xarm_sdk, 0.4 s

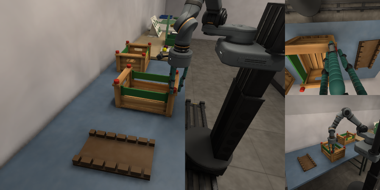R 376 310 962, 1 -2 -100, -65 76 -2, 40. Base. Camera 396 977 1361, 17 -81 -56, -97 -23 3
arm.set_servo_cartesian([375.8, 310.0, 962.1, -178.7, -0.6, -139.7])
arm.set_gripper_position(263)
base.move(0.0, 0.0, 0.0)

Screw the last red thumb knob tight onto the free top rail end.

arm.set_servo_cartesian([376.1, 310.0, 962.1, -178.9, -0.6, -137.6])
arm.set_gripper_position(0)
